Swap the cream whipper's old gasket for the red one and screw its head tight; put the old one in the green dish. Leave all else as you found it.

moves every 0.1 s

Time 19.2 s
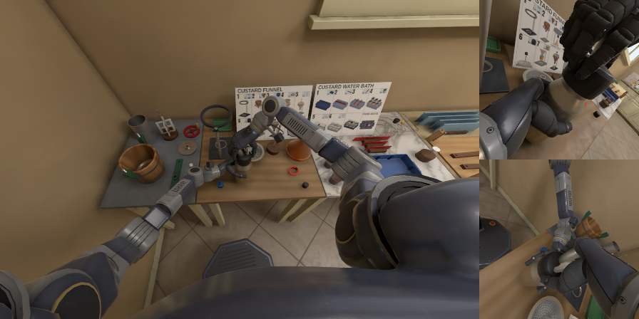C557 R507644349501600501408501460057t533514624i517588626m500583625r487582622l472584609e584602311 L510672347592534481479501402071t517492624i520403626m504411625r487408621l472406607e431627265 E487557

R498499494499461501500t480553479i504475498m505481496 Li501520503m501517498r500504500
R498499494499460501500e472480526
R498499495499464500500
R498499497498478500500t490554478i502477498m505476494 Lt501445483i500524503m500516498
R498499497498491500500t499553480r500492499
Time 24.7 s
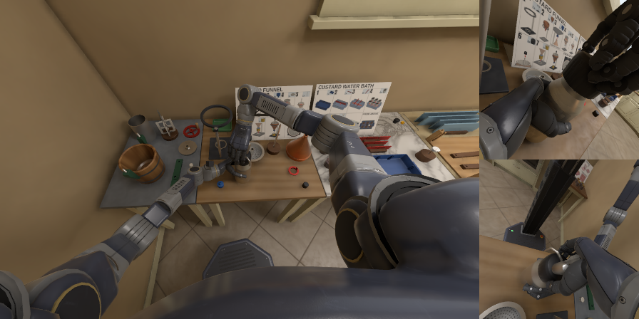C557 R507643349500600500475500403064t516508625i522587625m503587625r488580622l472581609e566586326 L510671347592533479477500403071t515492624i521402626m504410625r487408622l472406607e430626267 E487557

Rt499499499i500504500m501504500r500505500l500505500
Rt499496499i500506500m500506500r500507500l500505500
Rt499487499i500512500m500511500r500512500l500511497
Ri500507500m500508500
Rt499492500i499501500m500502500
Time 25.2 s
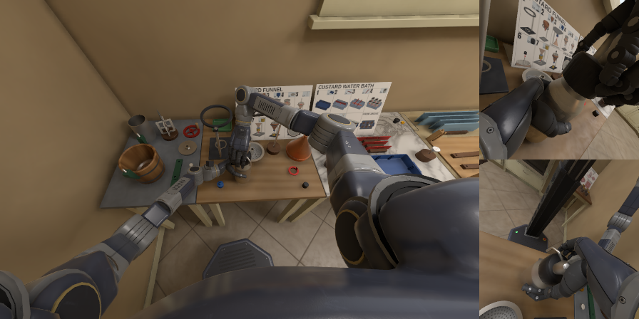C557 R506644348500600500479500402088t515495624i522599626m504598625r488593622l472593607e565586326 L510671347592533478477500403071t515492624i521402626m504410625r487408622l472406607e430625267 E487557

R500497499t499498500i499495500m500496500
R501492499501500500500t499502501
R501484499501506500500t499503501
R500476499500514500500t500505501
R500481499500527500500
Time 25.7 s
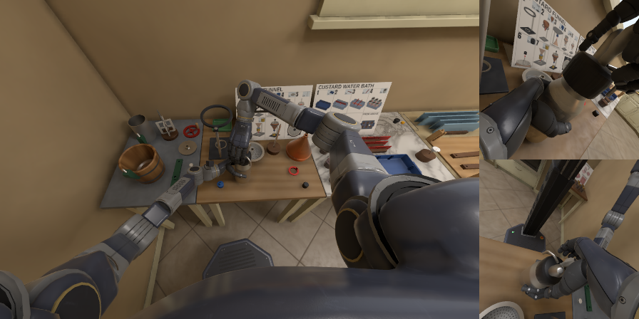C557 R507637348500600500469500405083t514496624i521594626m504595625r488594622l472595607e569585326 L510671347592533478477500403071t515492624i521402626m504410625r487408622l472406607e430625267 E487557

R500492499500543500500t501503500e535511484
R501499499500551500500e541516477
R501500499500552500500 Lt505445483r500510500
R500500498500553501500e536519469
R500499498500553501500
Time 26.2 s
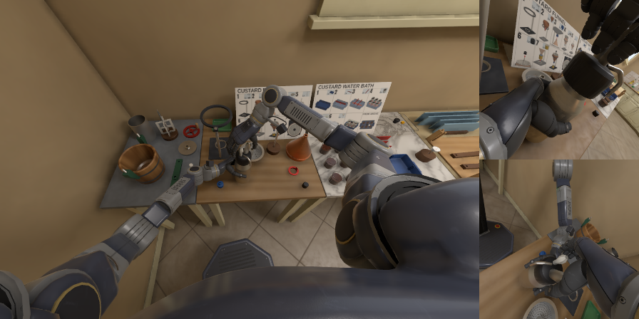C557 R507636348501600500405501468080t515499625i521594626m504594625r488594622l472595607e589593312 L510671347592534478477500403071t515492624i521402626m504410625r487408622l472406607e430625267 E487557

R500499498500551500500
R499500498500549500500e511522473
R499500499500548500500
R499499499501548500500
R499500498500549500500
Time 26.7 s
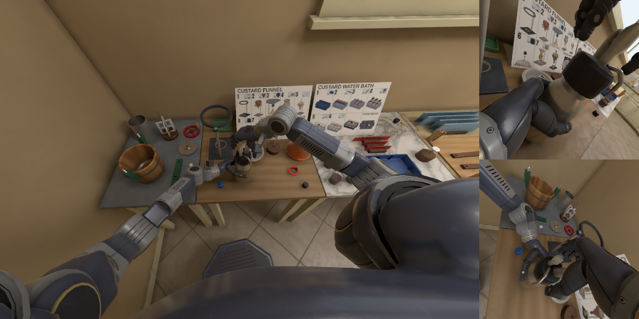C557 R507636348500600500419500559080t515499625i521594626m504594625r488594622l472595607e595604299 L510672348592534478477500403071t515492624i521402626m504410625r487408622l472406607e430625267 E487557

R499500499500551500500
R499500499500552499500
R499500499500553499500
R499505498500548499500e459509518
R500516498500534499500e473504512
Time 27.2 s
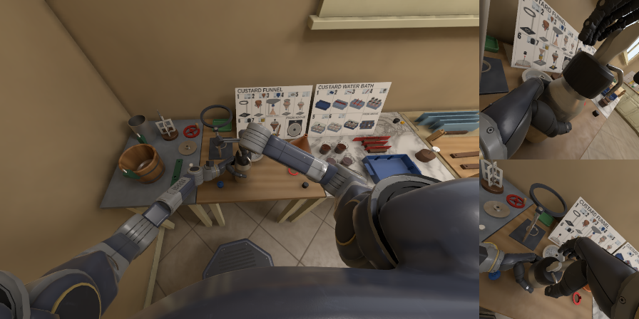C557 R506636348499600500503500600080t515499625i521594626m504594625r488594622l472595607e578613303 L510671348592534478477500403071t515492624i521402626m504410625r487408622l472406607e430625267 E487557

R501522499500520498500t500506500i500494500m500493500r500494500l500487503e485505502
R501519498500509499500t500511500i500489500m500488500r500489500e493505498
R500512498t500511500i500489500m500488500r500489500e499503497
R501505499t500511500i500502500r500489500l500495500
R500503498499499499500t501515499i500494500m500497499r500497500l500501500
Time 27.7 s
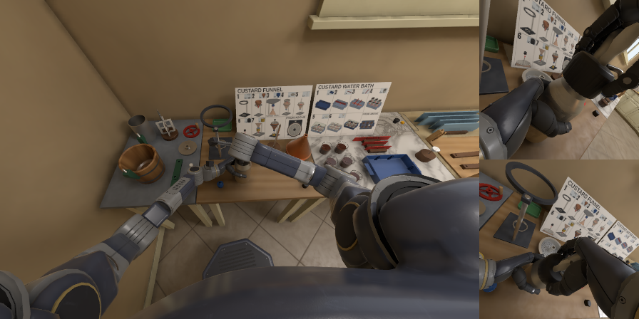C557 R507644349499600501521499598065t515506624i521587626m504585626r488582622l472582609e574615303 L510672348592534478477500403071t515492624i521402626m504410625r487408622l472406607e430626267 E487557

Rt502537494i499482499m500492499
R500502498t504554484i499469495m501484497
Rt504554483i499469495m501483497
R500502499500495500500t505554480i499466493m501479496r500498500l501497500
R500501499500483500500
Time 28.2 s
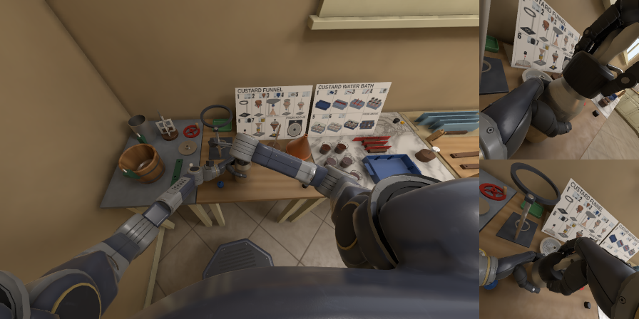C557 R506644348500600500514500599061t516511625i521587625m503587625r488580622l472582609e575615303 L510671348592533478477500403071t515492624i521402626m504410625r487408622l472406607e430625268 E487557

R501501499500469499500t504554480e529492491
R501501499500458499500l500499500
R501502499499452500500e541479492
R500502499499450500500
R500502499500451500500
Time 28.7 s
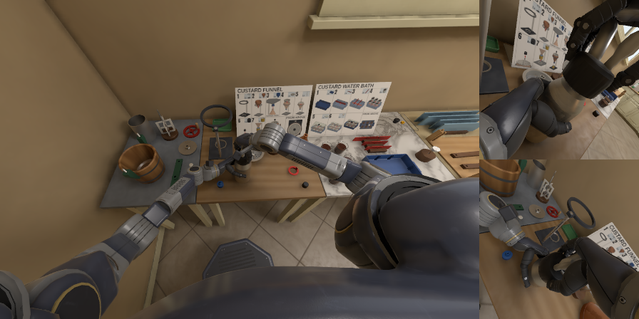C557 R506644349501600500437501577061t516510625i521587625m503586625r488580622l473581609e593606299 L509671348592533479477500403071t515492624i521402626m504410625r487408622l472406607e430625268 E487557

R500502498500454500500
R501502498499456500500
R500502499499457501500
R500502499500457501500
R500502498500454500500
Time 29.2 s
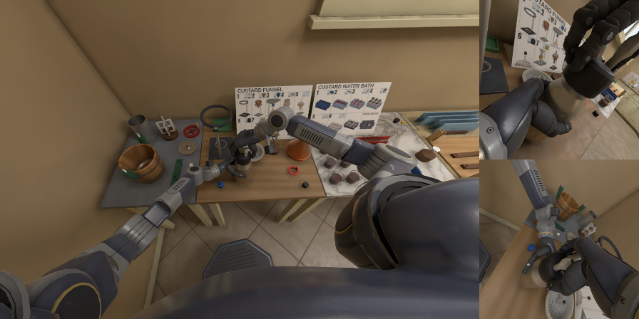C557 R507643349500600501400500505061t516511625i521587625m503587625r488580622l473581609e598594306 L510671348592533479477500403071t515492624i521402626m504410625r487408622l472406607e430626267 E487557

R499502498499451499500
R499502498499450500500e466489531
R499501498500450500500
R499501498500450500500t502554480r500499500
R499501497500450500500t502550485i500469495m502481497e454485527
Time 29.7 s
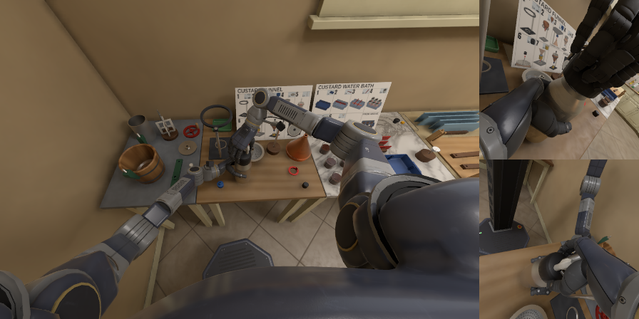C557 R507643349500600500437500423061t515510625i521587625m503586625r488580622l473581609e580588320 L510671347592533479477500403071t515492624i521402626m504410625r487408622l472406607e430626267 E487557

R499501497500455499500t500524496i500486499m501491499
R499501497500462499500t501500500i499500500m499500500r500501500
R500501497499475500500t501499500i499502500m499502500r500502500l500502500
R500501498t501498500i500504500m500503500r500504500l500504500
Rt500498500i500505500m500504500r500505500
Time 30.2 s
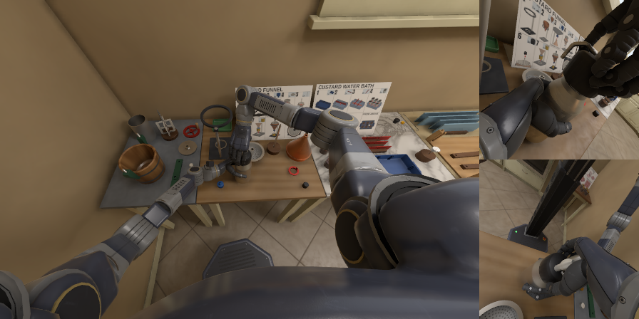C557 R507644348500600500478500402069t516506624i521590625m503589625r487582622l472584609e566583327 L510671347592533479477500403071t515492624i521402626m504410625r487408622l472406607e430626267 E487557

R500499498500499500500t500490499i500509500m501509500r500510500l500507500
Rt500487499i500509500m501510500r500512500l500509498
Rt499493500i500504500m501505500
R499497499t499500500i500498500m500499500l500505498
R499492499t499504500i500495500m500496500e500492502
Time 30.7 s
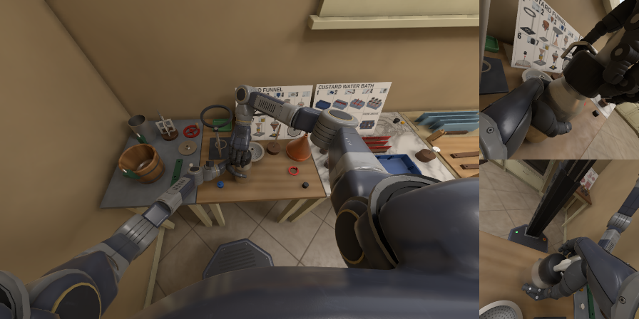C557 R507643348500600499479499402085t515497624i521596626m504596625r487595622l472594607e565583327 L510671347592533478477500403071t515492624i521402626m504410625r487408622l472406607e430625267 E487557

R500485498501504500500t500503500m500497500l500502499
R501477498500512500500
R501479499500525500500l500501500
R500490499500540500500e535508486
R500498499500549500500e542513479
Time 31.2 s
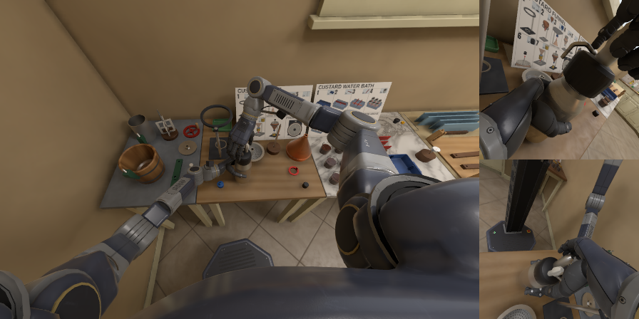C557 R507635348501600500436501423080t515499624i521594625m504594625r487595622l472596607e577582324 L510671347592533478477500403071t515492624i521402626m504410625r487408622l472406607e430625267 E487557

R500500499500552500500
R500500498500553501500e541512471 Lt503445483i500518503m501517498
R500499498500553501500
R500499499500552500500
R499500498500548500500e520508478
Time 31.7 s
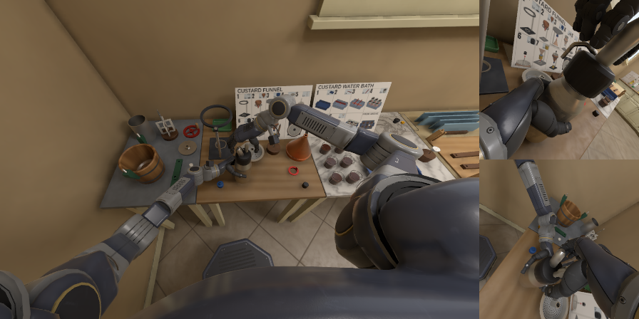C557 R507635349501600499401501513080t515499624i521594625m504594625r487595622l472596607e597587309 L510671348592534478477500403072t515492624i521400626m504410626r487408622l472406607e430625267 E487557

R498500498501546500500e506527478
R498500498501546500500e491545478
R499499499500547500500e483541485
R500499500500549500500
R499500499501551499500
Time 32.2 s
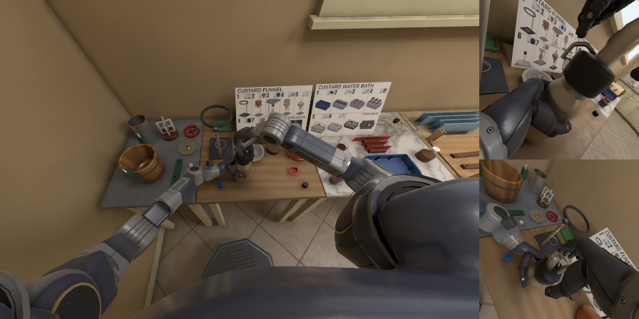C557 R507635349500600499449500586080t515499624i521594625m504594625r487595622l472596607e593605300 L510671348592534478477500403072t515492624i521400626m504410626r487408622l472406607e430625267 E487557

R499500499500553499500
R500502499500552499500e458509521
R500512498500540499500e468503516
R500521498500525499500t500505500i500497500m500497500r500498500l500497501e479507505
R501521498500512499500t500514500i500489500m500488500r500489500l500489502
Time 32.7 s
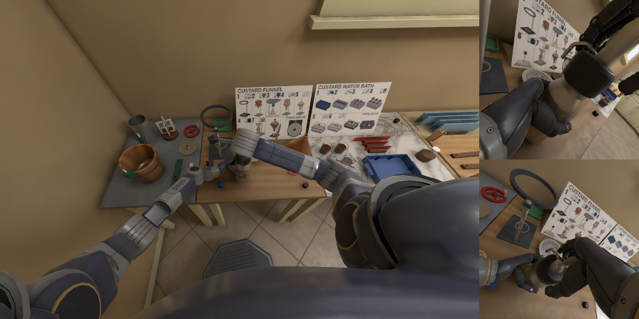C557 R507641348499600500520500598076t515501624i521592625m504592625r487594622l472593608e576611306 L510671347592533478477500403072t515492624i521400626m504410626r487408622l472406607e430625267 E487557

R501514498500504499500t500514500i500488500m500488500
R500507499t500512500i500489500m500488500r500489500l500492501
Rt501518499i500492500m500498499r500497500l500499500
Rt503540493i499481499m500493499
Rt506558481i499471495m501487497
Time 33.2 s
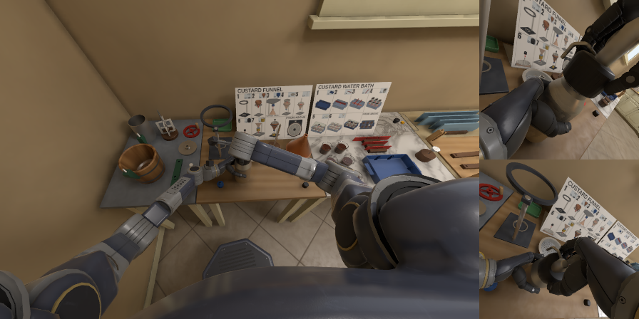C557 R506643349499600500521500598062t514509624i521587625m504586625r487583622l472585609e575613306 L510671348592533478477500403072t515492624i521400626m504410626r487407622l472406607e430625268 E487557

R500503498499498499500t506556481i499470495m501485497
R501503499500487499500t507556480i499467494m501482497r500497500l500497500
R501503500500474499500t507554480i499465494e526493492
R501503500499463500500
R500503500499454500500e541480490
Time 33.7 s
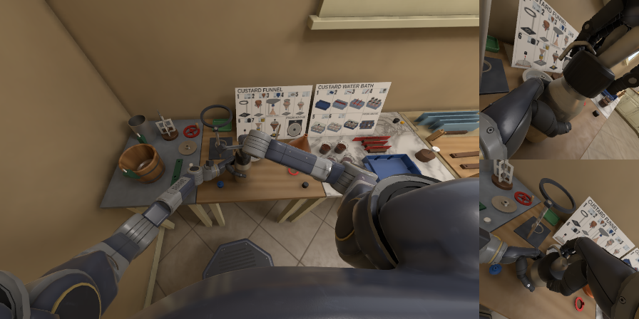C557 R507643349500600499477501597061t516511624i520588625m503586625r487580622l472582609e585610303 L509671348592534479477500403072t515492624i520400626m504410626r487407622l472406607e430625268 E487557

R500503499500450500500
R499504498500450500500e533467499
R499504498500453500500
R499504498500457500500
R499504498500459501500t504554480
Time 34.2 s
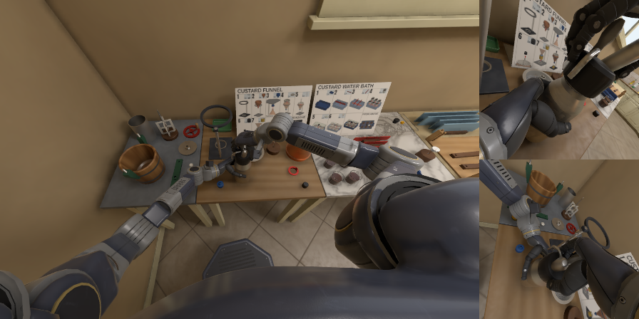C557 R507643349501600500410501545061t516511624i520588625m503586625r487580622l472582609e600593304 L509672348592533479477500403072t515492624i520400626m504410626r487407622l472406607e430625268 E487557

R499504498499458501500
R499504498499457500500
R499504497500454500500
R499504497500451500500
R499504497499450500500
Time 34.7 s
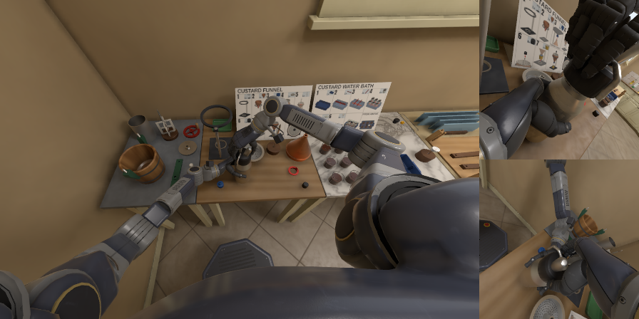C557 R507643349500600501408501462061t516511624i520588625m503586625r487580622l472582609e591589313 L510672348592534479477500403072t515492624i521400626m504410626r487407622l472406607e430626267 E487557

R499504497499449500500t503554480e459490529
R499504496500449500500e456486528
R499503497500451500500t501540489i500475497m501487498e455487523
R500503497499458500500t501512499i500493500m500496500 Lt505445483m500517498
R500503497499467500500t501499500i500501500m500501500r500501500l500501500
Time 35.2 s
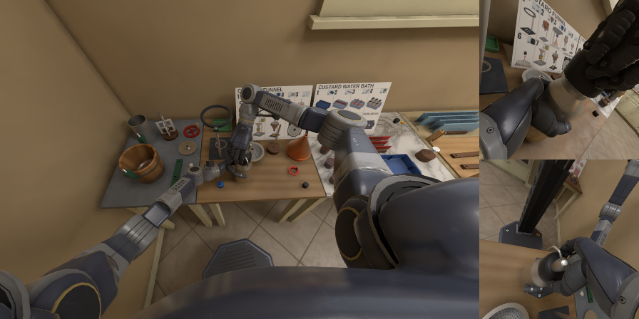C557 R507642349500600500469500405063t515509624i520588625m503587625r487580622l472582609e570583326 L510671347592534479477500403072t515492624i521400626m504410626r487407622l472406607e430626267 E487557

R500503497500482499500t501499500i500503500m500502500r500503500l500503500
R501503497500494499500t501498500i500504500m500504500r500504500l500504500
Rt501498500i500505500m500505500r500506500l500505500
Rt501487499i500511500m501512500r500512500l500512498
R499499498t500488499i501508500m501508500
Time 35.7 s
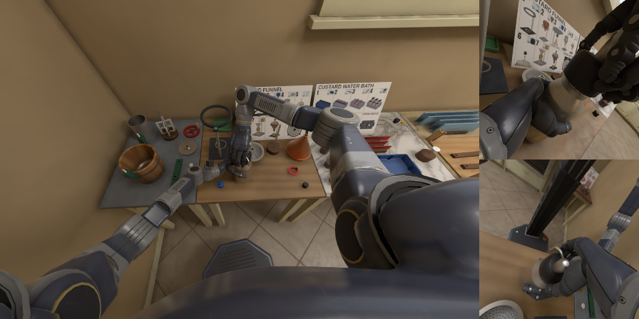C557 R507643348500600500479500402084t516499624i520599626m503597625r487591622l472593608e566582327 L510671347592534478477500403072t515492624i521400626m504410626r487408622l472406607e430625267 E487557

Rt499493500i501502500m501502500l500506498
R499499499t499501501i501496500m500496500
R499499499t500504501i500495500
R499499498t500504500m500498500
Rl500499500
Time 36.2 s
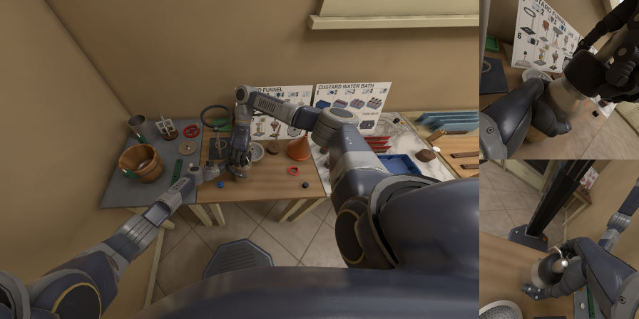C557 R506643348500600500479500402081t515499624i521595626m504594625r487595622l472596606e565582327 L510671347592534478477500403072t515492624i521400626m504410626r487408622l472406607e430625267 E487557

hold
Rl501499501
R500496499l501499501
R500491499
R500484499500504500500l500501500e505491501
R500477499500512500500e513490499
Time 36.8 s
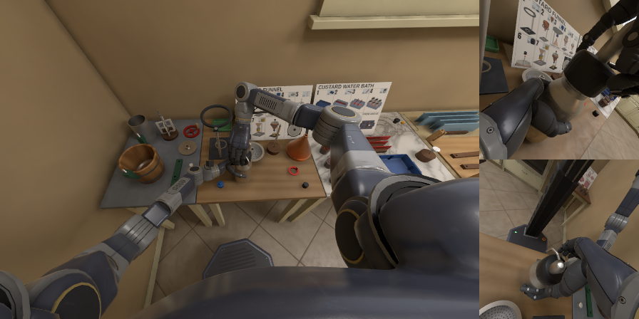C557 R506639348500600500476500403080t515499624i521594626m504594625r487595622l473594607e567580328 L510671347592534478477500403072t515492624i521400626m504410626r487408622l472406607e430625267 E487557

R500480499500526500500e525498493
R500492498500542500500e538508485
R501499498500551500500e545513478
R501499499500553501500
R500499499500553501500e541510472
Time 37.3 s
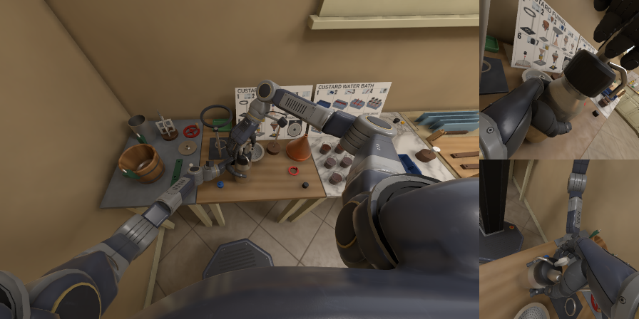C557 R506635348501600500415501448080t515499624i521594625m504594625r487595622l473595607e587584318 L510671347592534478477500403072t515492624i521400626m504410626r487408622l472406607e430625267 E487557

R500500499501553500500
R499500498501549500500
R499499498500544501500
R499500498500541501500e510509486
R499500498500540500500e502520488
